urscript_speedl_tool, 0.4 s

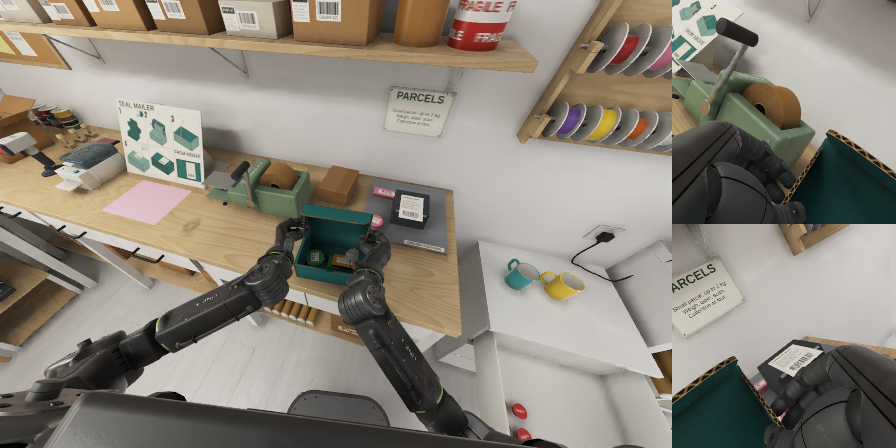R 78 460 358, -34 34 88, 93 -1 36, 7, tips 13 36 102, 18 56 105, 3 54 106, -11 48 102, -23 49 92. L -82 460 392, 67 34 65, 70 0 -72, 11, tips 13 -35 104, 18 -59 106, 3 -57 106, -11 -49 102, -23 -52 92. Base. Head 6 49. Camera 1483, 0 75 66, 100 0 0

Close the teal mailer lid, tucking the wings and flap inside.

speedl(in_tool([-0.032, -0.015, -0.013, 0.02, -0.06, 0.01]), a=5) # right
rq_move(255) # right
set_thumb([0.000, 0.000, 0.000]) # right
set_index([0.000, 0.000, 0.000]) # right
set_middle([0.000, 0.000, 0.000]) # right
set_ring([0.000, 0.000, 0.000]) # right
set_little([0.000, 0.000, 0.000]) # right
speedl(in_tool([-0.033, 0.015, -0.011, 0.00, -0.07, 0.01]), a=5) # left
rq_move(255) # left
set_thumb([0.000, 0.000, 0.000]) # left
set_index([0.000, 0.000, 0.000]) # left
set_middle([0.000, 0.000, 0.000]) # left
set_ring([0.000, 0.000, 0.000]) # left
set_little([0.000, 0.000, 0.000]) # left
set_base([0.000, 0.000, 0.000])
set_head([0.00, 0.00])
